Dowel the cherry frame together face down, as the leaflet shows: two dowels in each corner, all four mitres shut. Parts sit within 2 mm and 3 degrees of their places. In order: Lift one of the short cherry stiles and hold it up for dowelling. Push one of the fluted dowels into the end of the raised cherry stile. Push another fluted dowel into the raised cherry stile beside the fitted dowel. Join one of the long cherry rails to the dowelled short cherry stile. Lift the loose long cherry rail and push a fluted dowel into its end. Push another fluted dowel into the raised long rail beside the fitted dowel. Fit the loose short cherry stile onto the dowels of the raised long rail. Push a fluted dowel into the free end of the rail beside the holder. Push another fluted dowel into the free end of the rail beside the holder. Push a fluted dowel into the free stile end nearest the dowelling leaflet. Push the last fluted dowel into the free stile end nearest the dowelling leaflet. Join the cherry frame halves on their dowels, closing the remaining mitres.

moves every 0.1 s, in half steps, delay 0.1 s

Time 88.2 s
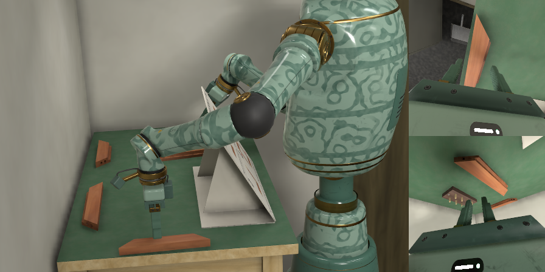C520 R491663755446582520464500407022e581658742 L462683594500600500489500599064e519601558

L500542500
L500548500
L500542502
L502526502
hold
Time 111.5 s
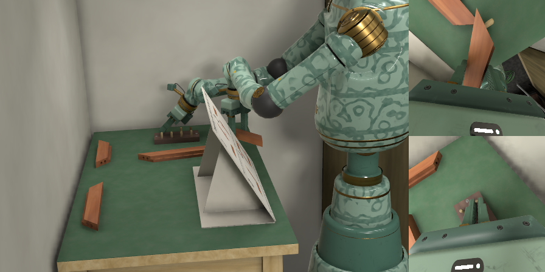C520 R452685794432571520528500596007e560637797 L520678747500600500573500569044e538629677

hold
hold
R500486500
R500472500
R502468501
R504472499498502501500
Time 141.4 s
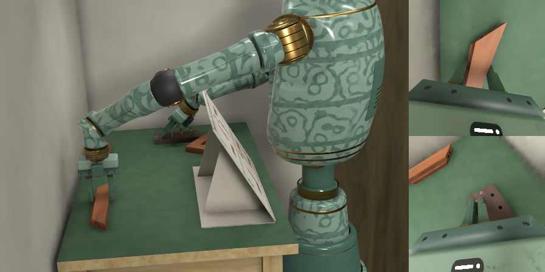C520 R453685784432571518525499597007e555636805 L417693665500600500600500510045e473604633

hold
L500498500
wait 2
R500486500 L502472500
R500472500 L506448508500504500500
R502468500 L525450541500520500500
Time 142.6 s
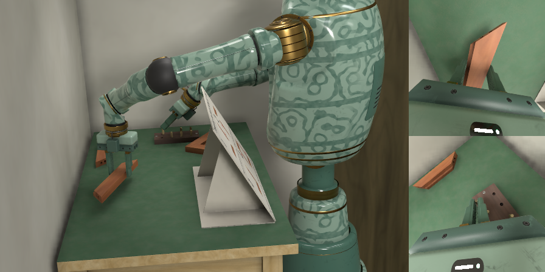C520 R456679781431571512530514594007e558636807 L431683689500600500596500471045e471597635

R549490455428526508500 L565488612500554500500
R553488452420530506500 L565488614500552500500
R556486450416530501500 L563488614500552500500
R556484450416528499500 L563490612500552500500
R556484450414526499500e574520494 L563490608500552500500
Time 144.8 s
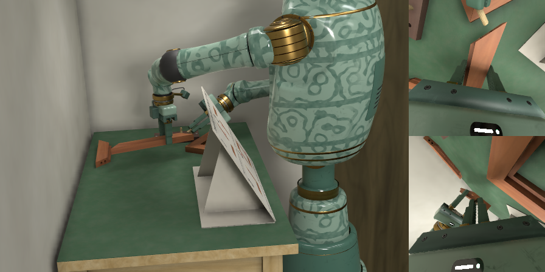C520 R479674756422543454557578476007e591645806 L460679741500600500540500409044e476600674

R484510498
hold
hold
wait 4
R502498498
R502496496
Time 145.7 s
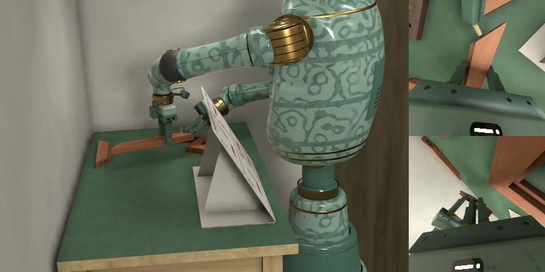C520 R476676755422543455557578476007e587646805 L460679741500600500540500409044e476600674

R500496494
R498498494
R498498494
R498498494
R498498492
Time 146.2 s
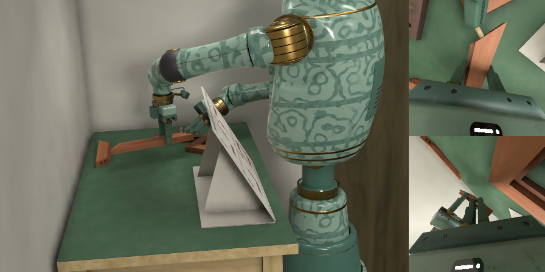C520 R475676754422543455557578476007e586647804 L460679741500600500540500408044e476600674

R498498490e500510484
R496500490e500510484
R496500490e498506488
R496498492e498504492
R498498492e498504492
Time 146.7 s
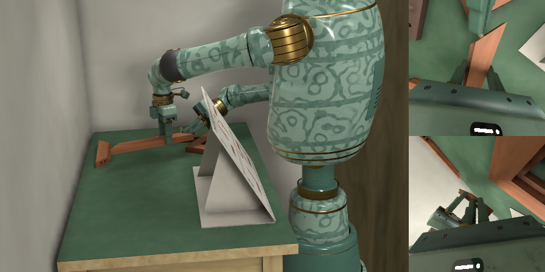C520 R474676752422543454557578476007e586648801 L460678741500600500540500409044e476600674

R498498492e498504494
Re500502498
hold
hold
R500498498500500500510
R500500498500500500509
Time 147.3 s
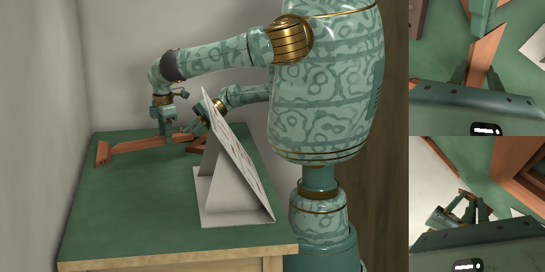C520 R474676751422543455557578476007e585649799 L460678741500600500540500408044e476600674

hold
hold
R502498500
hold
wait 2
R518490511
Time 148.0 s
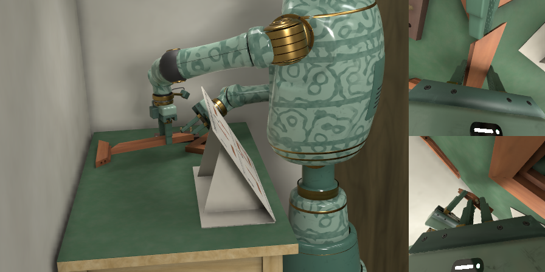C520 R474675751422543455557578476016e585649799 L460679741500600500540500408044e476600674

R533482521504500502507
R525486531524494505500
R505494538548488507500
R483506547572484508500
R468512553588478509500
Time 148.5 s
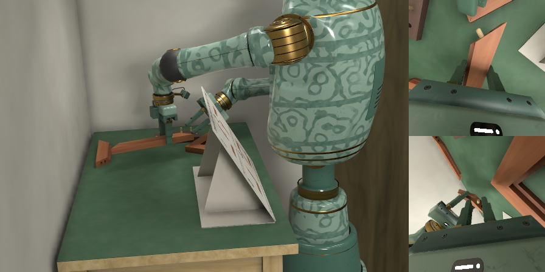C520 R477674760423553465554584507023e587645806 L460679741500600500540500409044e476600674

R462514559594472507500e445484516
R464514561594470501500 L500498500
R464512559592468497500
R464510559590468493500
R468510555582470490500
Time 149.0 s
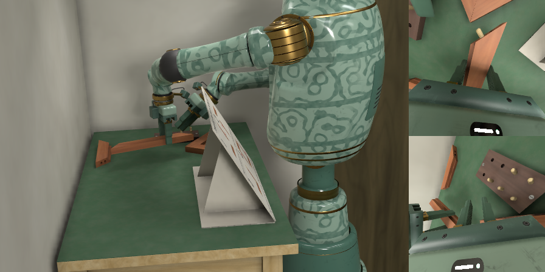C520 R468677774427568494541550577023e574641809 L460678741500600500540500409044e476600674

R473508547572474490500
R481504533554480492500
R487500522534488493500
R494500510516494496500
hold
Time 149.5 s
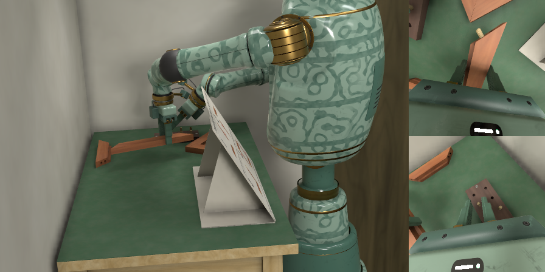C520 R462679784431571518526501597023e563636810 L460679741500600500540500409044e476600674

hold
R502498500500500500500
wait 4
R502514500
R502528500
R502532500
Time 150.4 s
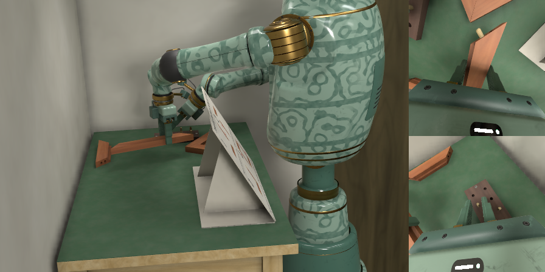C520 R462680785432571518526500597023e563636810 L460678741500600500540500409044e476600674

R502526500
R502514498
hold
hold
R500498500500500500478
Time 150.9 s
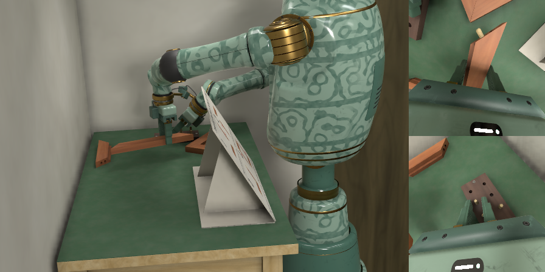C520 R462686785432571518526500597023e563637809 L460679741500600500540500409044e476600674

hold
hold
hold
hold
hold
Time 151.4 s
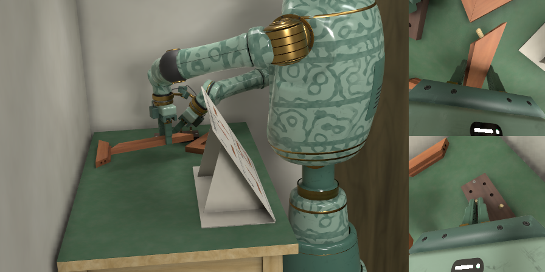C520 R462686785432571518525500597007e563637809 L460679741500600500540500409044e476600674

R500486500
R500472500
R500470500
R502474498498502500500
R510482490484506504500
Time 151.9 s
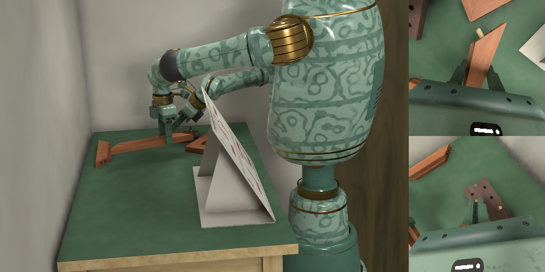C520 R462680785432571518526501597007e563636810 L460679741500600500540500409044e476600674

R519490479468512505500
R529492465448520508500e542518499
R539490451428526512500
R546486443416530511500
R548482439410532507500
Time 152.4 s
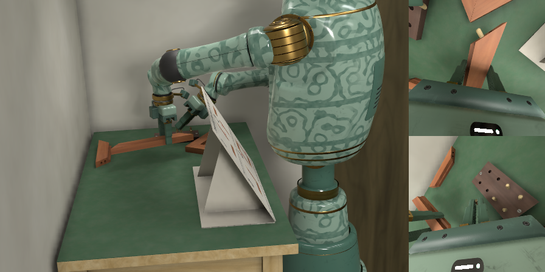C520 R471677774427568494542552575007e575640810 L460679741500600500540500409044e476600674

R550482439406532503500
R550482439404530499500
R550482441408526495500e568514486
R544484447414520493500e556510486
R523494461432514494500
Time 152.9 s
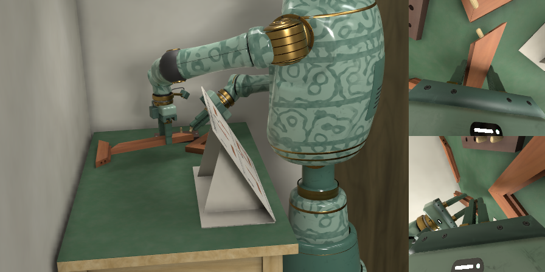C520 R484672758422550461554584499007e593644807 L460679741500600500540500409044e476600674

R501506476454510495500
R482516485476504497500
R474518491
R484512496
R496504498
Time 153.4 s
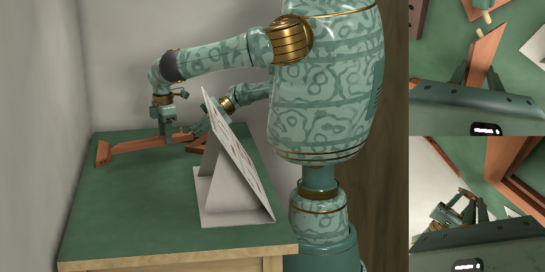C520 R480675755422542454556580478007e591645806 L460679741500600500540500409044e476600674

hold
hold
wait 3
R500498498
R498500494
R496500492
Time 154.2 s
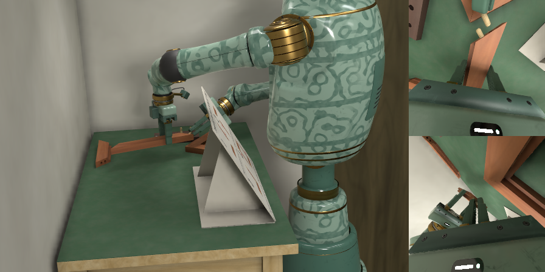C520 R480675754422542454556580478007e591645805 L460679741500600500540500409044e476600674

R496500492500500498500
R498498494
R498498494
R498498494
R498500494
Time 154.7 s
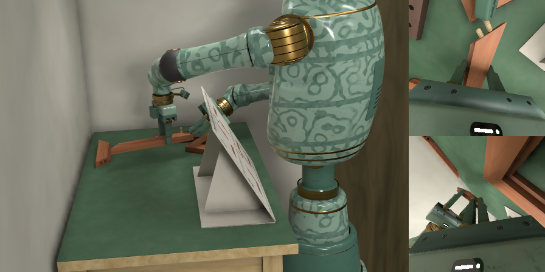C520 R479676752422543454557580478007e589646804 L460679741500600500540500409044e476600674

R498498492
R498498490
R498498490
R496500490
R496498490
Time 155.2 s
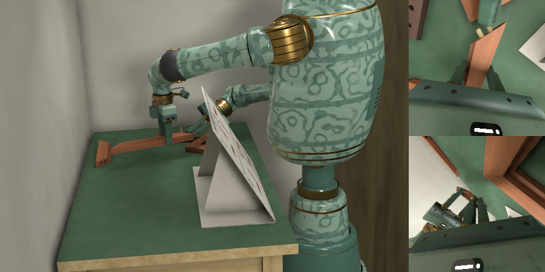C520 R478676750422543455557580478007e589648802 L460678741500600500540500408044e476600674

R496498490
R498498492
hold
hold
hold
R500498498500500502510
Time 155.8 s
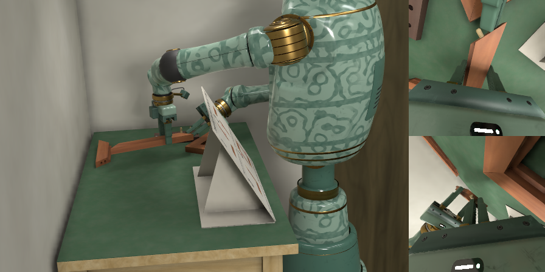C520 R478676749422543455557580478007e588649800 L460678741500600500540500408044e476600674

R500498498500500502509
hold
hold
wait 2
R516492508
R529484519500502496540
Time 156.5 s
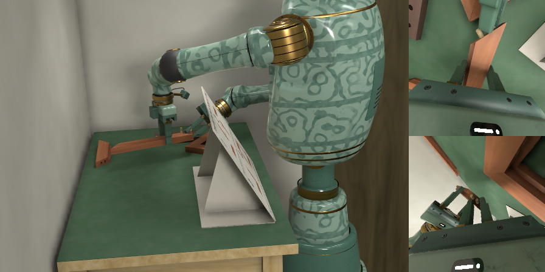C520 R478675749422543455556580478016e588649800 L460679741500600500540500408044e476600674

R531482531498508484540
R523482539497516468540
R511490548496526448540 L500488496
R498496558496536432540e436496506 L500476494
R494498566498544424518 L500464492
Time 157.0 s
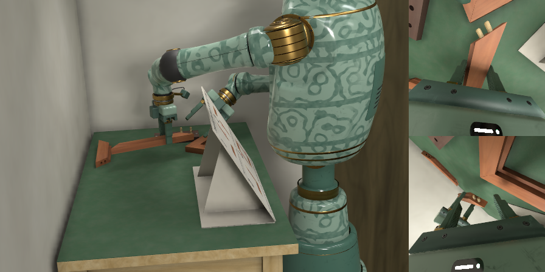C520 R484672759431563464573560467098e586646804 L460677741500600500540501409044e475599673

R496496568502550424500 L498454488498500500500e488464488
R498494568508554426500 L500442486
R500490568512554430500 L502432484
R500488562514550438500 L503420482
R500488550514542448500 L501412480
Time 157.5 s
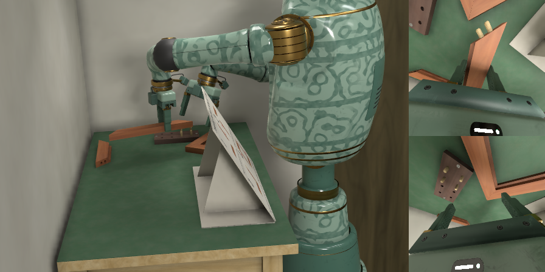C520 R483671777475596490572511431106e559636808 L460662738499600500540500409044e472587668

R501490536511530462500 L501408480
R501492524509520474500 L503408480
R502494512 L503408480
R502496504502504496500 L503410480
L503416480
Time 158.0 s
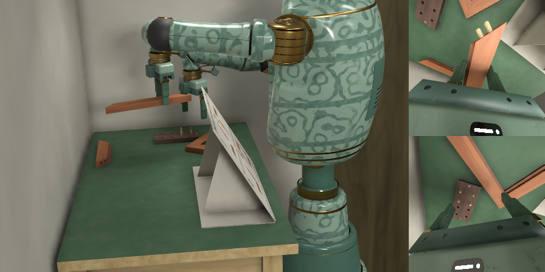C520 R483669784500600500558500418106e550629809 L460640733499600500540501408044e470575662

L503424482
L500438486
L500448488
L500460490
L500470494
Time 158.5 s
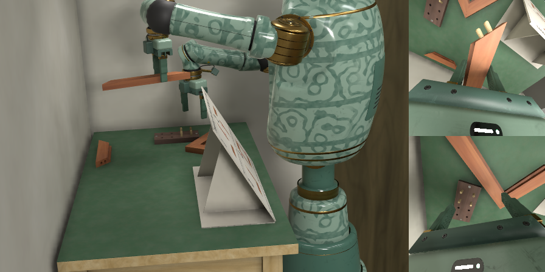C520 R483669784500600500557500418106e550629809 L460622729500600500540500408044e471563657

L500484496
hold
L502498500
hold
hold
B500500505
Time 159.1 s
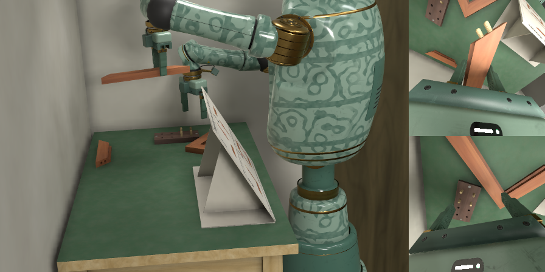C520 R483669784500600500557500418106e550629809 L461618728500600500540500408044e472561657

B500499515
B500497526
B500496537
B500495547
B500494555
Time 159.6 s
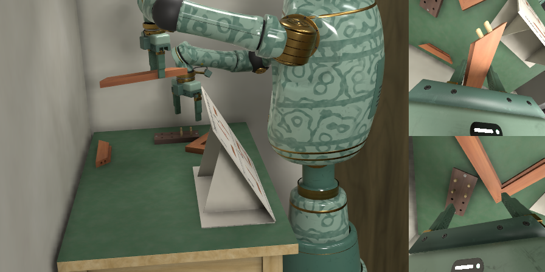C520 R476669777500600500564500423106e542629807 L459618718500600500548500412044e476561650

B500494562
B500493569
B500493574
B501492578
B501492579
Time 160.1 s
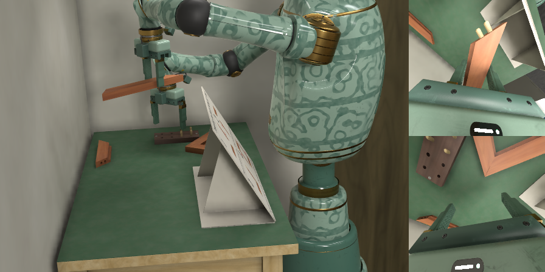C520 R461669752500600500581500442106e518629799 L459618691500600500569500427044e492561630

B500492579
B500492577
B500493575
B500493570
B500494564
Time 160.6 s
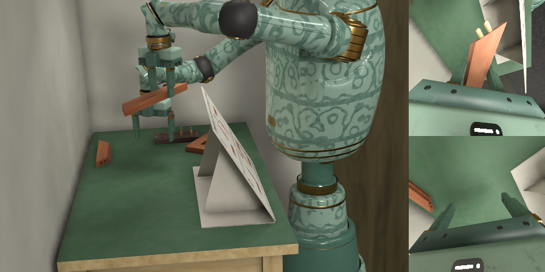C520 R452669721500600500595500468106e493629782 L467618662500600500587500450044e516561612

B500494557
B500495548
B500496539
B500497528
B500498517
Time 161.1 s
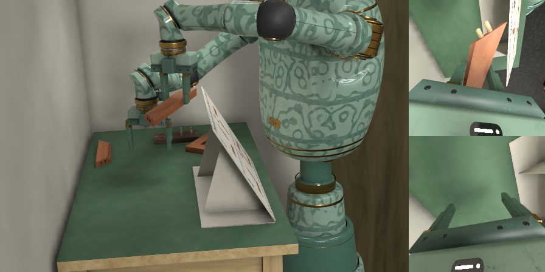C520 R451669700500600500599500486106e479629766 L477618645500600500594500467044e536561605

hold
hold
hold
hold
R485504520500498500500
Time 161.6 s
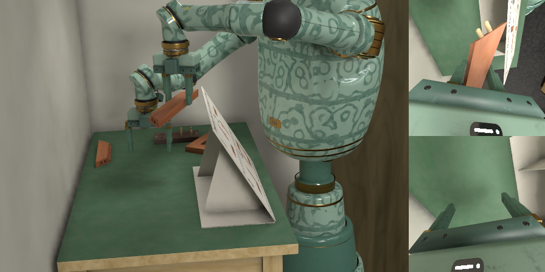C520 R451669698500600500599500488106e477629763 L478618643500600500595500469044e539561604

R468510543500494500500
R450518565500492500500
R438524581500490500500
R430526590500488500500e512504542
R427526593500486500500
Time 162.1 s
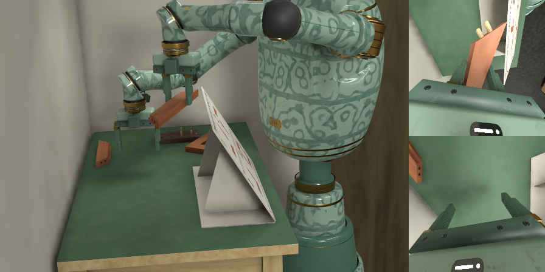C520 R439673713500600500600500495106e478629771 L478618643500600500595500469044e539561604

R427526593500486500500
R428526592501488502500
R431524589500488503500
R436520583498490501500
R449516564500492500500
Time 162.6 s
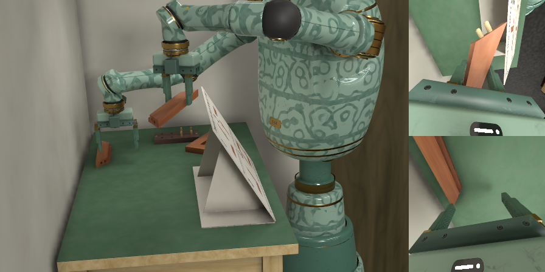C520 R420681738501600500600499507106e479627779 L478618643500600500595500469044e539561604

R465510542501494502500
R483504520
R495500507
hold
hold
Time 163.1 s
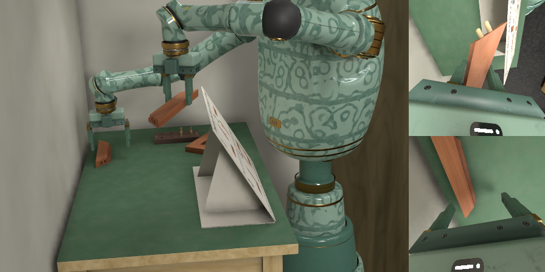C520 R413683745500600500599500510106e477625778 L478618643500600500595500469044e539561604

hold
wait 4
R499518496
R498538494
R499544496
R499538498
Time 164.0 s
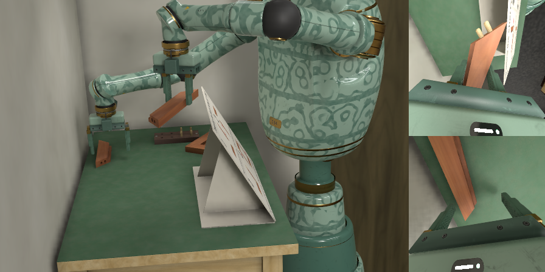C520 R413688745501600500599499510106e477626775 L478618643500600500595500469044e539561604

R500522500
hold
hold
hold
hold
R501500502498498501460
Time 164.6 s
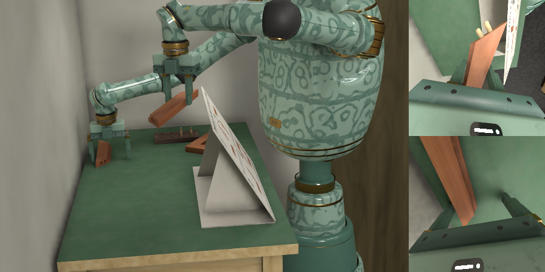C520 R412692744500600500600500510106e478627774 L478618643500600500595500469044e539561604

R501500502498498501460
R500498500500500500460
R502498499500502500460
R502498499500500500460
R500500500500500500490
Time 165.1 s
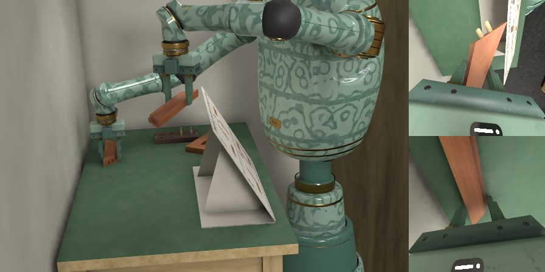C520 R412692744500600500599500510045e478627775 L478618643500600500595500469044e539561604

R500500500500500500490
R501500502501500502490
hold
hold
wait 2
R500474500
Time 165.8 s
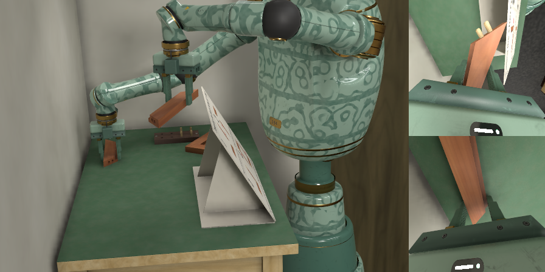C520 R412692744500600500599500510044e478627775 L478618643500600500595500469044e539561604

R505448493500504500500
R526444462500520500500
R551454431500536500500
R566462408500546500500
R571466398499550498500
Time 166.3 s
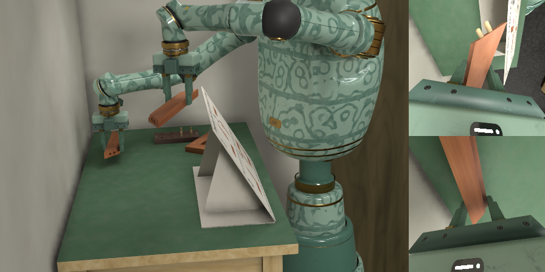C520 R418682737499600500600501496044e479627777 L478618643500600500595500469044e539561604

R574468396499552498500
R573468397499554498500
R572470400499552498500
R569472405499548498500e495504447
R555476425500538500500e497502453
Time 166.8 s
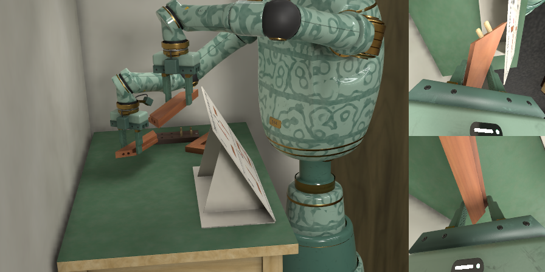C520 R437674710499600500587501450044e479630769 L478618643500600500595500469044e539561604

R537482448500526500500
R519490473
hold
hold
hold
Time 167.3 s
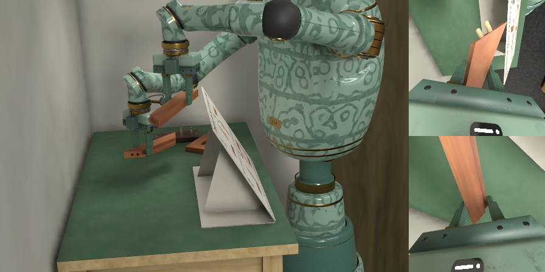C520 R445671698499600500575500434044e478630762 L478618643500600500595500469044e539561604

R501498502502502499500
B500500495
R500498500500500500500 B500501485
B500503473
B501503462
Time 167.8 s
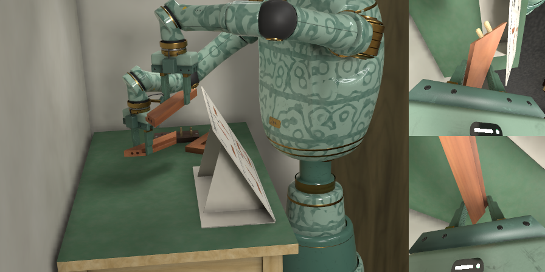C520 R445671704500600500571500430044e481630765 L475618647500600500594500465044e535561605

B501504452
B501505443
B501505436
B501506430
B501506425
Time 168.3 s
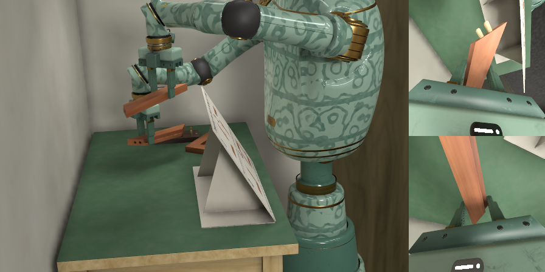C520 R447671727500600500557500418044e491630779 L465618665500600500585500448044e518561612

B501506422
B501507421
B501507422
B501506424
B501506428
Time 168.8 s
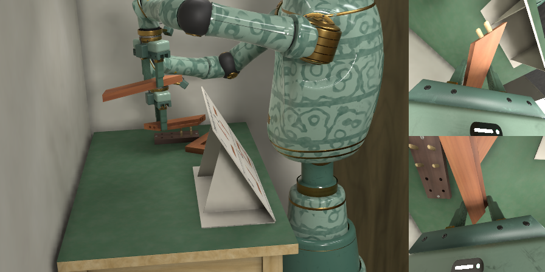C520 R458671760500600500530500405044e515630797 L458618696500600500566500425044e493560630

B501505434
B501505441
B501504449
B501503459
B500503470
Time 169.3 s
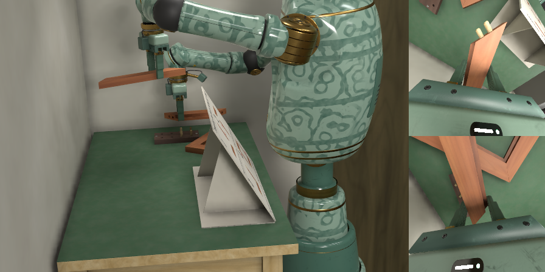C520 R472671783500600500508500400044e538630807 L458618721500600500548500412044e477560649

B500502481
hold
hold
hold
hold
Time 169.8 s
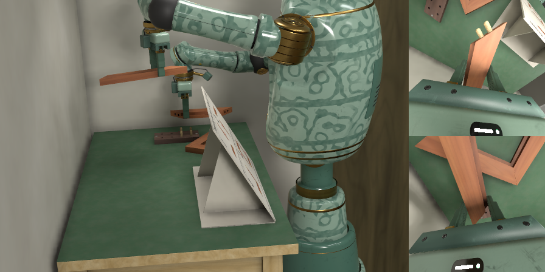C520 R476671788500600500504500400044e544630808 L459618726500600500544500410044e473560655

hold
R491504489500512500500 L502508498
R480512477500528500500 L500522496
R467518462500546500500 L498536494500498500500
R455524449500558500500 L499546492500496500500
R446530438500570500500 L501558492500496500500
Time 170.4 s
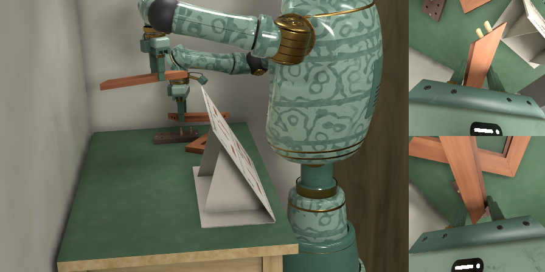C520 R471673783500600500484500401044e540630804 L459623725500600500544500410044e472563654

R440534434502578502500 L501570490500496502500
R444532436502576502500 L499580490500496500500
R450528444502568502500 L499588488500494500500
R463530457500550502500 L499590488502494500500
R476530472500534502500 L499590488502494502500
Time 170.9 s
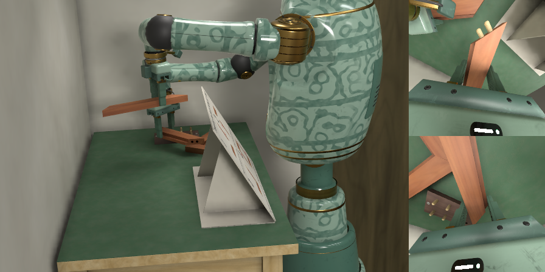C520 R457682767501600500426501433044e526627785 L458643723500600499548499412044e470575653

R489532485500518502500 L499590488500494502500
R496530496 L501592488
R500520500 L501592490500496500500
L499588488500494500500
L499582488502494502500
